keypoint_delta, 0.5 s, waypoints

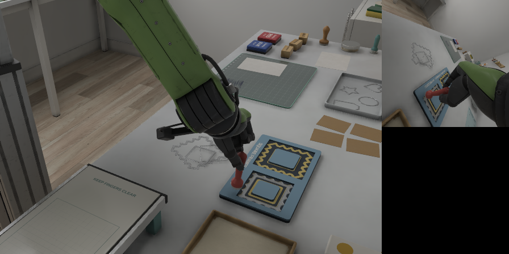R 95 451 590, 36 93 0, 16 -7 98, 7, tips 15 31 123, 16 60 125, 6 45 62, -10 43 56. Camera 549, 0 54 84, 100 0 0

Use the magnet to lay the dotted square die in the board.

R415516678510496505504499493t501509497i502489496m500500500r500500500
